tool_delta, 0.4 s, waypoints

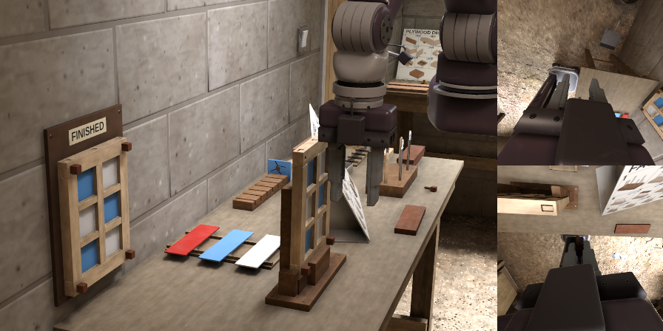R 255 361 1687, 1 100 2, 14 -2 99, 15. L 148 325 1009, 1 100 1, -93 0 37, 40. Base. Camera 710, 0 27 96, 100 -1 0

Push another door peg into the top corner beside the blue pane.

R519356510502500513486 L500500500500500500500 B500500500
